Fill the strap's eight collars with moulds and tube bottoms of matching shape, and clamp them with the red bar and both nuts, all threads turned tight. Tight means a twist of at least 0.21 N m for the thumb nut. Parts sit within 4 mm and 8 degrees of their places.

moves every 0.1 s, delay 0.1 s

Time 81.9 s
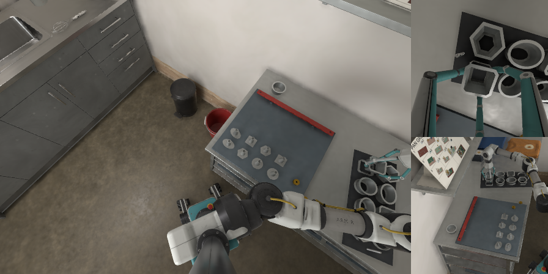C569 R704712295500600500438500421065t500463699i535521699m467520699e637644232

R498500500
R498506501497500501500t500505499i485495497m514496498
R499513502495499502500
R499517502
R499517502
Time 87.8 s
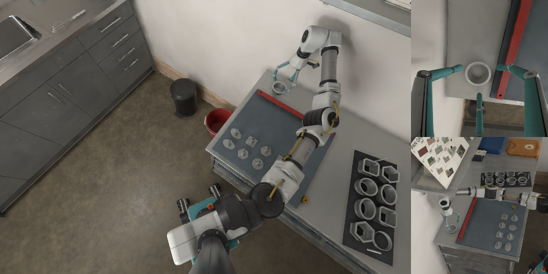C569 R609706412500600499415499447092t500448699i545526700m455526700e608652324

hold
hold
hold
R499499498
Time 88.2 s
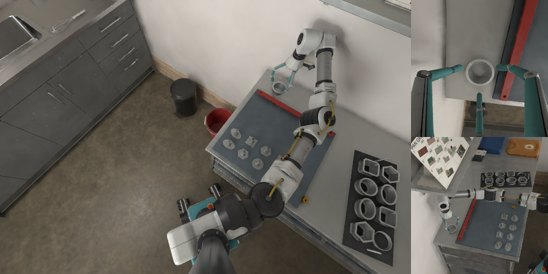C569 R608710414500600499415500447092t500448699i545526700m455526700e606653325

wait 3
R499498497
R499498496
hold
hold
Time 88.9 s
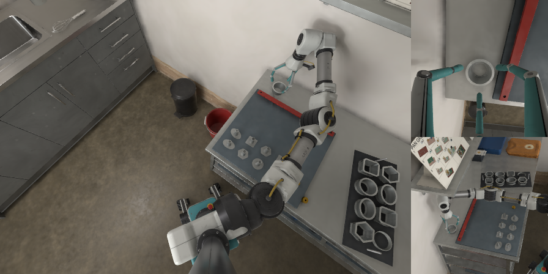C569 R608710414500600500415500447092t500448699i545526700m455526700e607654325

hold
hold
R500510498
R500522498
R500531498
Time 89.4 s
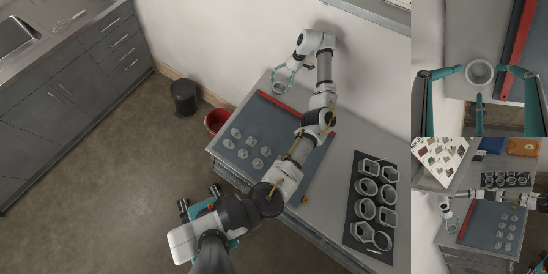C569 R608711414500600500415500447092t500448699i545526700m455526700e607654325

R500531498
R500521498501501500500
R499511498
hold
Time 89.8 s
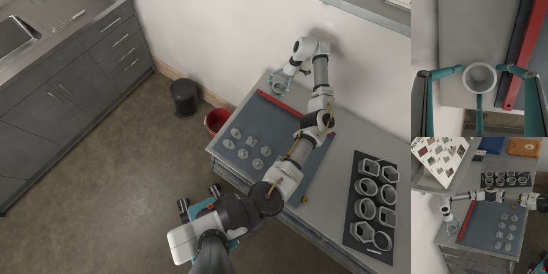C569 R608720414500600499415500447092t500448699i545526700m455526700e608657324

Rt500503500i498499500m502499500
Rt500508500i493496500m507496500
Rt500512500i490494500m510494500
Rt500512500i490494500m510494500
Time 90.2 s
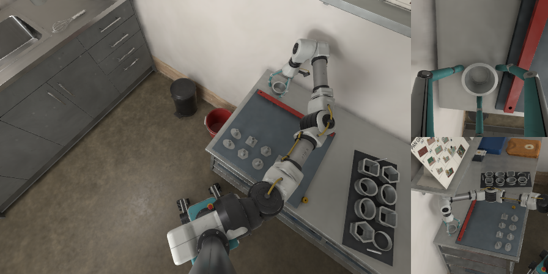C569 R608721414500600500415500448086t500451699i543525700m457525700e608658323

Rt500512500i490494500m510494500
Rt500511500i489494500m510494500
Rt500502499i495497499m504498499
Rt500505498i490494497m510494497
